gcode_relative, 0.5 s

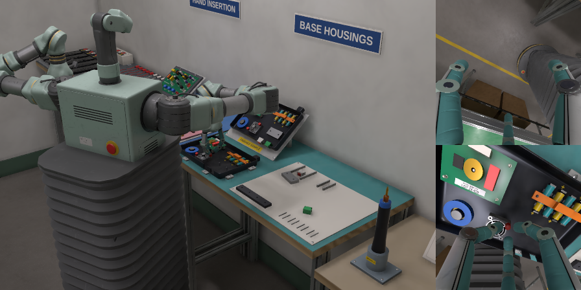R 461 -88 832, 0 0 -100, -51 -86 0, 22, tips 0 -20 147, 16 9 147, -17 9 147. L 220 421 1041, 0 0 -100, 56 -83 0, 142, tips 0 82 147, 71 -41 147, -71 -41 147. Base. Camera -1076 -988 1711, 78 44 -44, 48 -88 -2

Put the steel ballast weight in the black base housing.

T1 G91 G1 X1.6 Y-76.7 Z14.1 A-0.1 B0.1 C-1.9 S47.1
T1 M100 (thumb) 0.0 -6.0 0.0
T1 M100 (index) 5.0 3.0 0.0
T1 M100 (middle) -5.0 3.0 0.0
T2 G91 G1 X-0.3 Y-0.1 Z0.1
